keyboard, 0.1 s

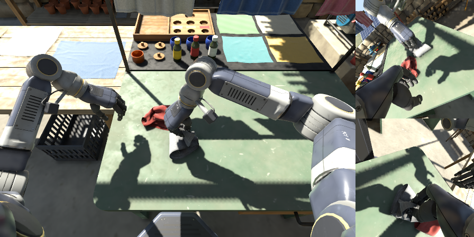R 22 523 311, 30 95 10, -90 31 -31, 0, tips 16 38 125, 23 54 127, 4 52 126, -12 47 122, -27 49 110. L -231 507 360, 1 100 0, -100 1 -9, 31, tips 15 -24 124, 21 -70 125, 4 -70 125, -13 -70 122, -28 -72 109. Base. Head 0 55. Camera 1401, 0 82 57, 100 0 0

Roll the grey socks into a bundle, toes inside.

R> a5 f4 s1 e1 l1 x1 L> x1
